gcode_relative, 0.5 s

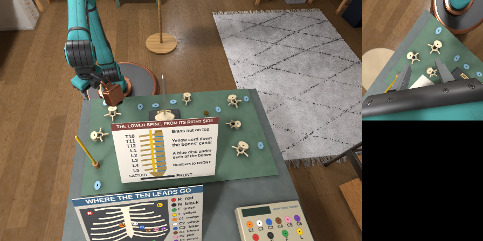R 409 400 276, 2 -19 -98, -99 -10 0, 56. Base. Camera 672 1024 989, -45 -29 -84, -60 80 4

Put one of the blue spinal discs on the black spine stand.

G91 G1 X-77.7 Y28.5 Z-64.0 A-5.2 B-1.1 C43.1 S56.2
